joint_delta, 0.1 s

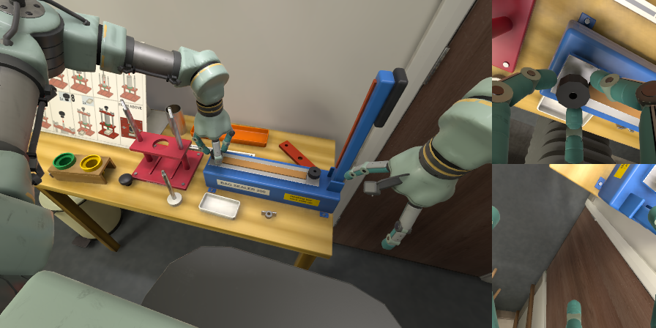R joints 97 44 -90 131 -127 106 -129, 413 -165 1071, 17 4 -99, 98 5 17, 142, tips 0 -82 147, 71 41 147, -71 41 147. L joints 105 38 -125 98 -102 75 3, 514 238 974, 0 0 -100, 86 -51 0, 38, tips 0 26 147, 24 -14 146, -23 -13 147. Torso joints 446. Base. Head 17 50. Camera 100 23 1476, 61 19 -77, 29 -96 0

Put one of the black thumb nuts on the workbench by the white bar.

L502502500503500501500491t500494500i496502500m504502500 B500500500 E499500
